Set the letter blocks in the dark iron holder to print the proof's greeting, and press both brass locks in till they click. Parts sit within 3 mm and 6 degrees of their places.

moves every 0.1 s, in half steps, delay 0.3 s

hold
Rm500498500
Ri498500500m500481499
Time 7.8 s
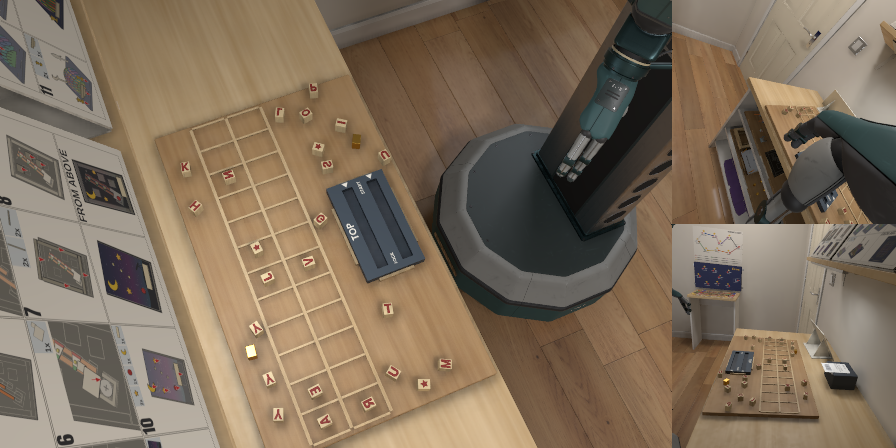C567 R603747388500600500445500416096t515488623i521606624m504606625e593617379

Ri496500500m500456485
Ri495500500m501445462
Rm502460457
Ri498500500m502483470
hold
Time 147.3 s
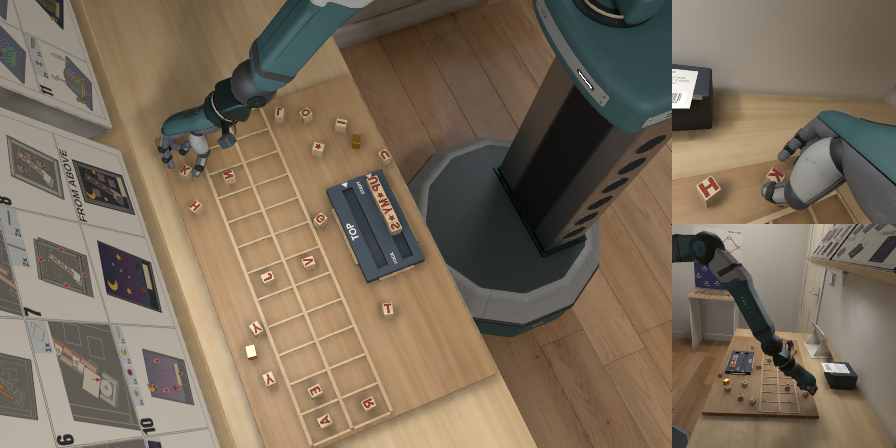C567 R437789399489593465404499528020t515523624i516571626m506544574e527674422

R500494492540442506500
R502494492541442511500
R504496493540442514500
R506498494538444520500
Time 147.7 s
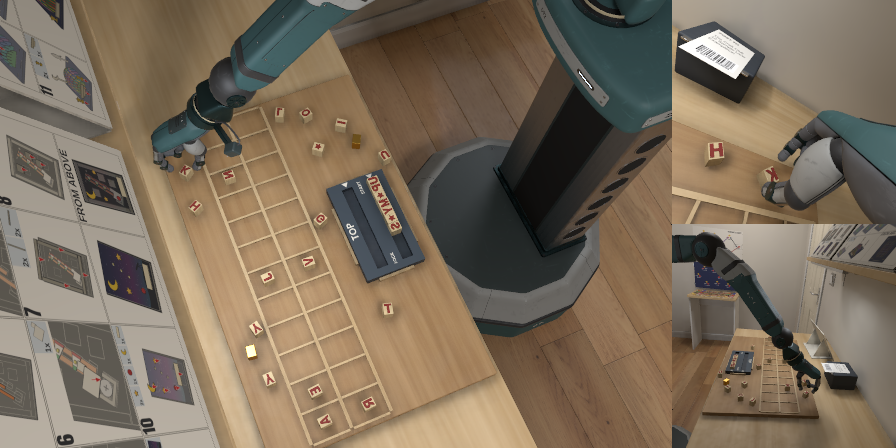C567 R437788399500600496401500487020t515523624i516571626m506544574e527675421

R506498494538446524500
R508500496537450530500
R509502497536454534500
R509504497530464532500
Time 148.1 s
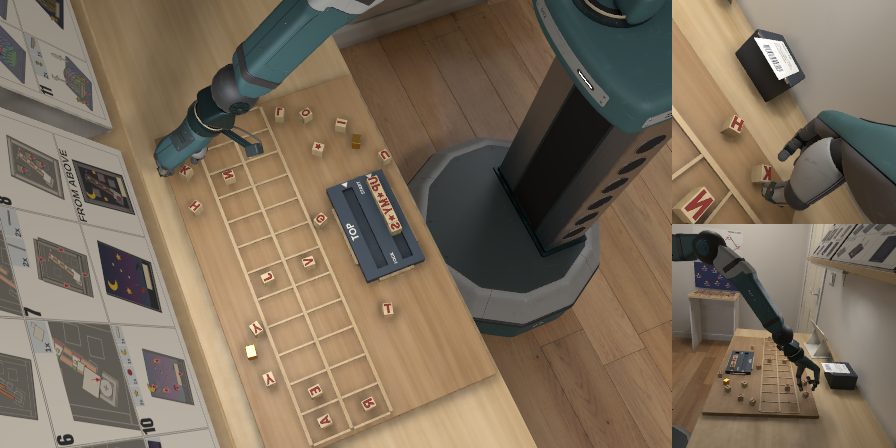C567 R437787399485596523415499447020t515523624i516571626m506544574e528673418

R507506498523474526500
R504506501512486514500
hold
hold
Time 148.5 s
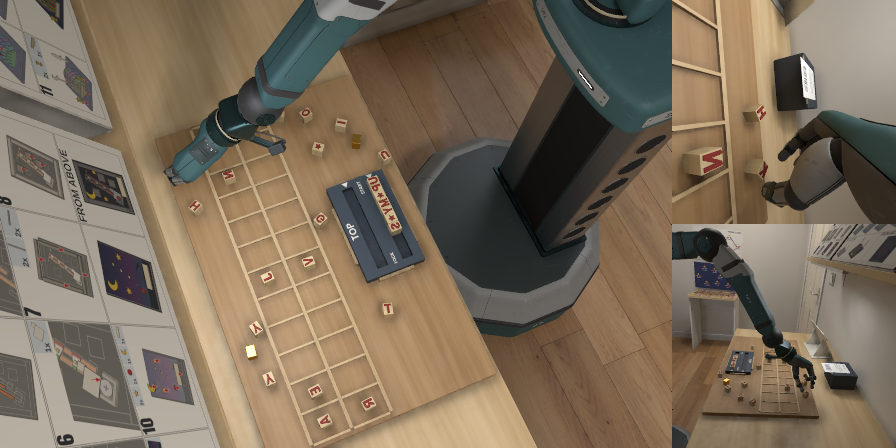C567 R437787398454581536438499422020t515523624i516571626m506544574e528672416

R500500500500500500500
R500502500
R500512500503498503500
R502520501504496508500
R503524499
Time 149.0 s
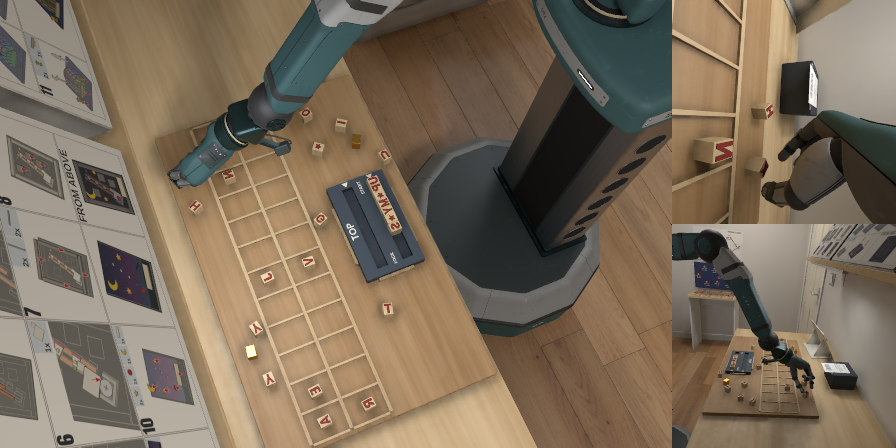C567 R438787398447576538443500418020t515523624i516571626m506544574e528673416

R503520499t500505500i499494500
R500510500
R500504500i500493499
Rt500504500i501493499
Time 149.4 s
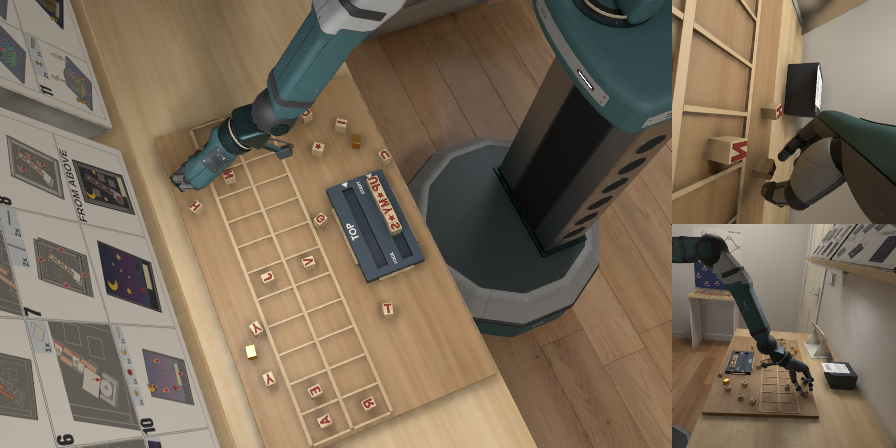C567 R438791398443573538444500417020t515523624i516571626m506544574e528676416

Rt500504500i501494500
Rt500504500
Rt500502499i500499499m500500499
Rm500500498
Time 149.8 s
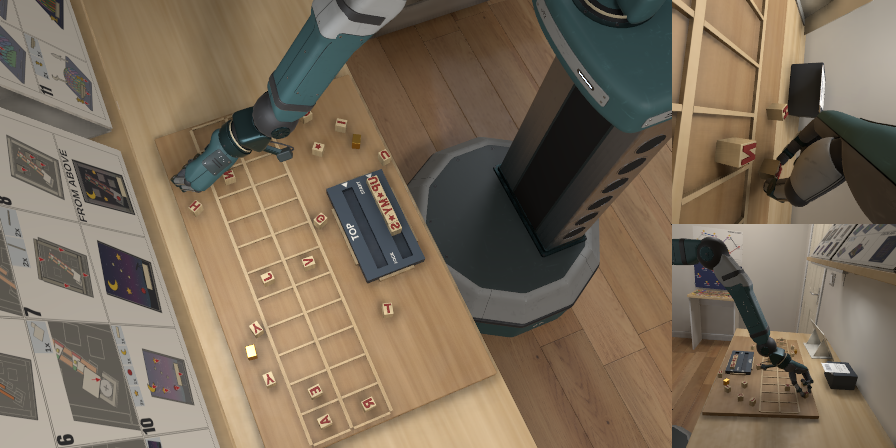C567 R438792398443573538444500417011t515528624i515563625m506544574e528677416

Rm500500497
Ri500498500
R500500500501500498500
R498500499495506490500
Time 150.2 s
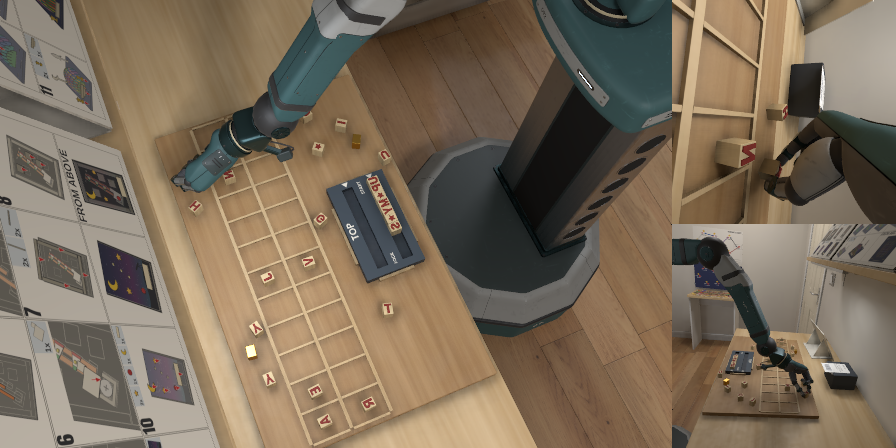C567 R438792398443573538444500417009t515529624i516562625m506544574e528677416

R496498501486514483500
R496498501480522477500
R496496501477528474500
R496496501475530473500
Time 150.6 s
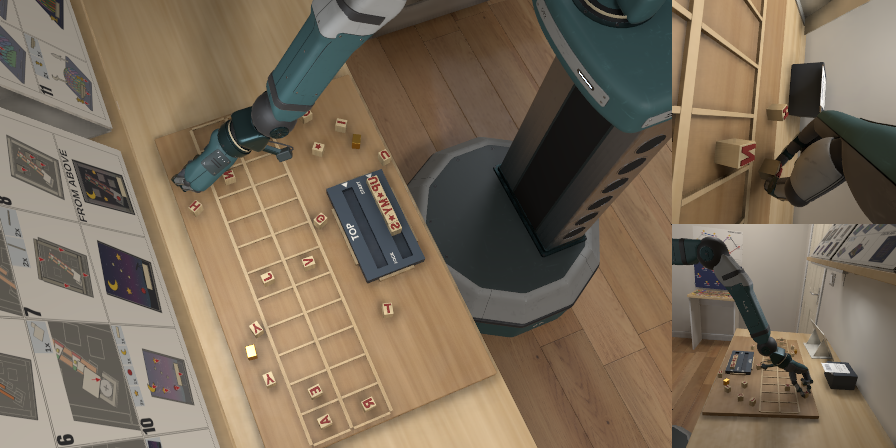C567 R438792398446575538443500418009t515529624i516562626m506544571e528677416

R496496501476532476500
R496498501475532478500
R496498501474534482500
R496500501476536484500
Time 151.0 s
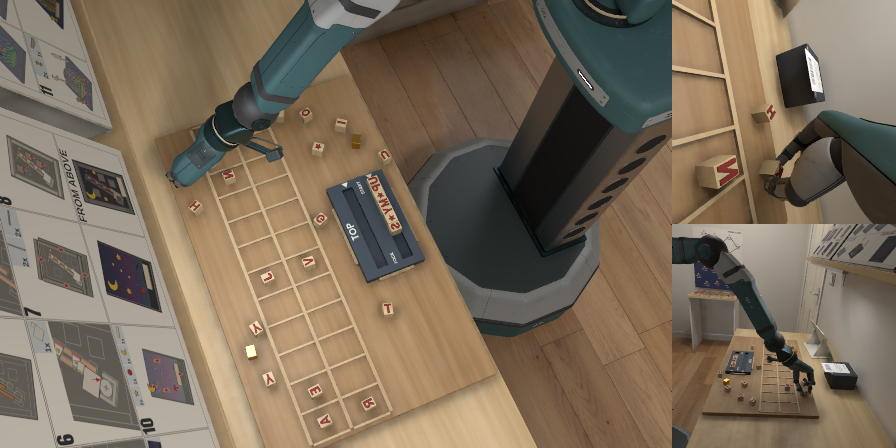C567 R438792398468589532428499430009t515529624i516562626m506544571e527676417

R497500503475536486500
R497500503474536488500
R497498503473536492500
R499500504475538494500
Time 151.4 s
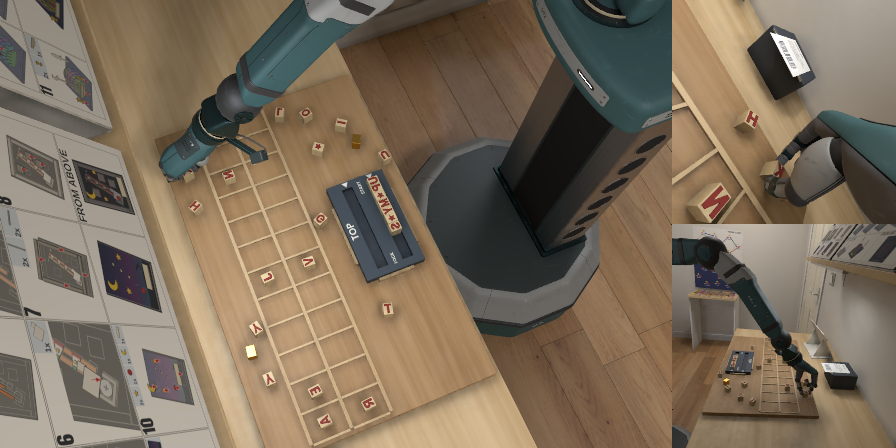C567 R437792398488597520413500451009t515529624i516562626m506544571e527678418

R499500504475538494500
R499500504474538496500
R501500504473538498500
R501502504473536500500
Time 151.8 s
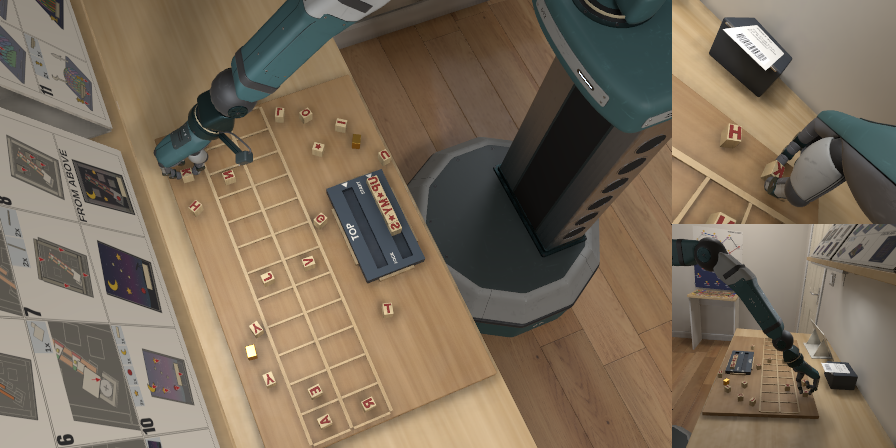C567 R437792398499600502403499477009t515529624i516562626m506544571e527678420

R501502504472536502500
R503502505472536504500
R503502503471534506500
R503502503473530506500
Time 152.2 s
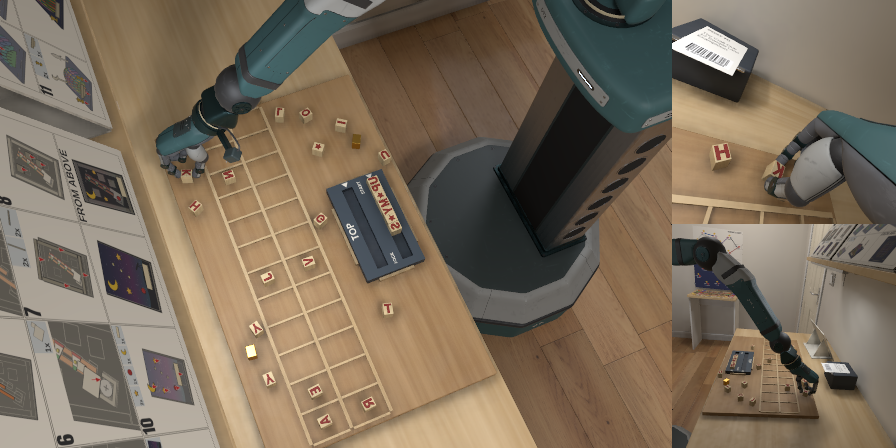C567 R437793398499598482400500505009t515529624i516562626m506544571e526678421

R503500503477524506500
R506478502
R514454496499500502500
R545452484504492499500
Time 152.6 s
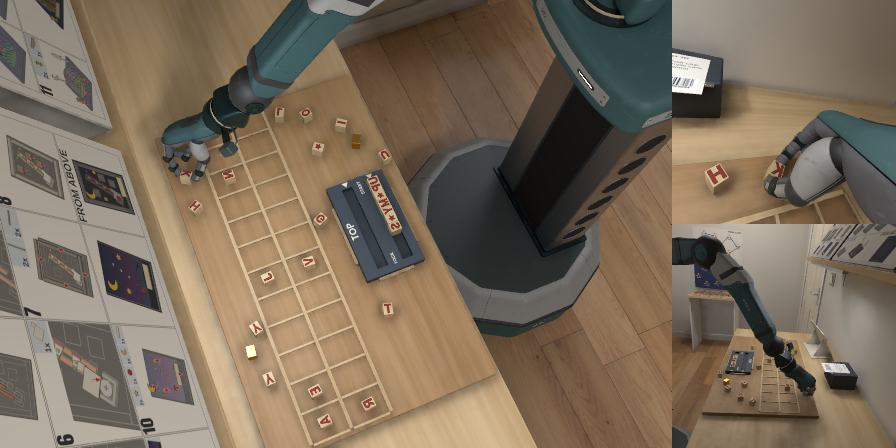C567 R437793398489592463404500529009t515529624i516562626m506544571e526677422

R580468472507486498500
R597480465507484498500
R602486462507482498500
R604488463508482496500
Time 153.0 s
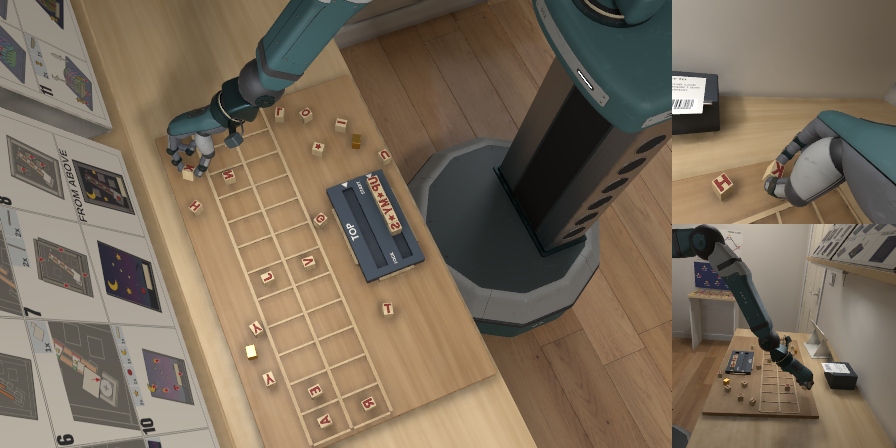C567 R442785397486591460405500532009t515529624i516562626m506544571e528668421

R604486461508480496500
R605486459507478498500
R605488459507478498500
R607494460507478498500
